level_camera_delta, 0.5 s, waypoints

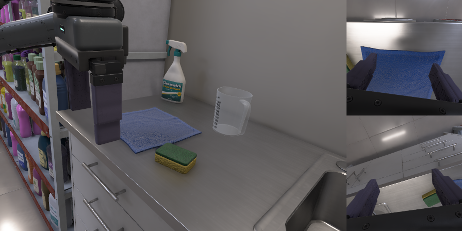R -94 127 288, 3 100 6, -60 -3 80, 94. L -163 203 639, 0 100 0, -56 0 83, 94. Base. Camera 1255, 4 37 93, 99 -11 0

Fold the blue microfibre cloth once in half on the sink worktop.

R583543541540467457500 L500500500 B500500500
